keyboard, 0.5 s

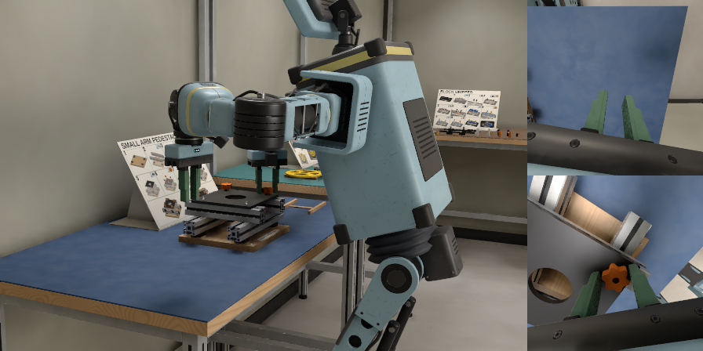R 14 387 1947, 0 100 0, 95 0 33, 39. L -166 313 1491, 0 100 0, -62 0 -79, 22. Base. Camera 525, 0 17 98, 100 -1 0

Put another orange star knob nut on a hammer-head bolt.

R> a1 r10 z8
